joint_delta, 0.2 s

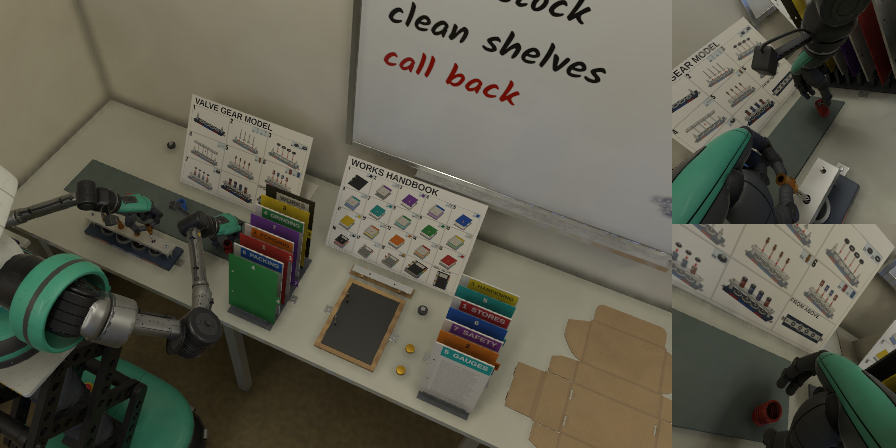R joints 34 39 -48 97 17 -69 59, 538 -202 69, 0 1 -100, 97 -23 0, 47, tips 15 16 125, 24 78 125, 6 78 125, -10 40 66, -21 39 59. L joints 27 25 -47 113 24 -68 30, 435 -16 127, -2 -15 -99, -88 47 -6, 3, tips 18 -33 107, 18 -57 108, 7 -45 63, -10 -42 56, -22 -42 51. Torso joints 297. Base. Camera -273 -937 1576, 54 25 -80, 46 -89 3

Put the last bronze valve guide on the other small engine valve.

R500500500500500500500499t500500500i500499499r500500500l500500500 L487502494481490529496497t501496498i501505498m500501500r499500501l500500500 B500500500
